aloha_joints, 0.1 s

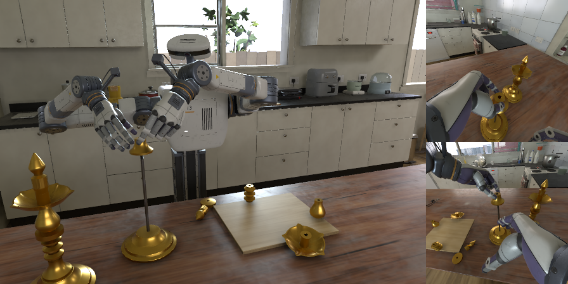R joints -32 86 62 127 100 -63 61, 441 -287 269, 10 63 -77, 99 -16 0, 96, tips 15 -12 123, 21 106 124, 4 106 125, -13 107 122, -28 104 102. L joints 106 -6 -83 58 88 -52 71, 608 -264 307, -14 -62 -77, -98 22 0, 11, tips 15 -30 124, 15 -66 125, 7 -45 63, -10 -43 56, -22 -41 51. Torso joints 667. Base. Camera 1337 -302 505, -92 28 -29, 29 96 -2
[1.856, -0.109, -1.454, 1.008, 1.537, -0.905, 1.231, 0.11, 0.015, -0.030, 0.124, 0.015, -0.066, 0.125, 0.007, -0.045, 0.063, -0.010, -0.043, 0.056, -0.022, -0.041, 0.051, -0.565, 1.508, 1.076, 2.218, 1.744, -1.101, 1.068, 1.00, 0.015, -0.012, 0.123, 0.021, 0.106, 0.124, 0.004, 0.106, 0.125, -0.013, 0.107, 0.122, -0.028, 0.104, 0.102, 0.667, 0.000, 0.000, 0.000]

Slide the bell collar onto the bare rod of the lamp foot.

[1.869, -0.104, -1.492, 1.014, 1.567, -0.879, 1.235, 0.00, 0.018, -0.058, 0.113, 0.020, -0.038, 0.113, 0.007, -0.045, 0.063, -0.010, -0.043, 0.056, -0.022, -0.042, 0.051, -0.565, 1.507, 1.076, 2.219, 1.743, -1.101, 1.069, 1.00, 0.015, -0.012, 0.123, 0.021, 0.106, 0.124, 0.004, 0.106, 0.125, -0.013, 0.107, 0.122, -0.028, 0.104, 0.102, 0.668, 0.000, 0.000, 0.000]
